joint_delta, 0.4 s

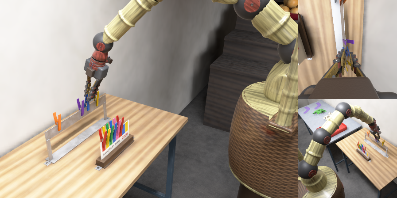R joints -27 52 9 75 -12 25 -66, 766 345 211, 34 7 -94, 92 20 34, 14. Torso joints 397. Camera -226 1058 819, 59 -66 -46, -74 -67 3

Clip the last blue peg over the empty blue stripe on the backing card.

R493423514570494496512486
